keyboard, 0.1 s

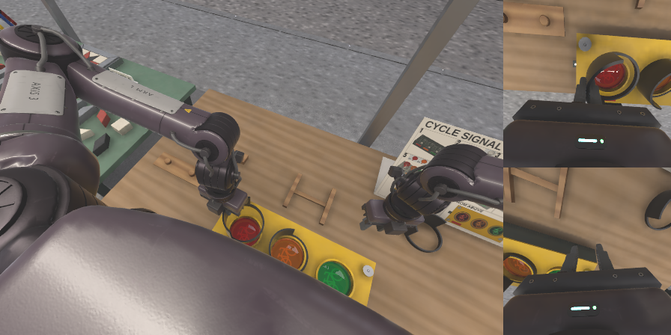R 325 587 181, 0 100 0, 100 0 -7, 34. L -68 576 224, 0 100 0, 87 0 -49, 4. Base. Camera 745, 0 85 53, 100 0 0

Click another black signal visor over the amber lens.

R> d24 f5 w7 e7 L> f10 s3 x4
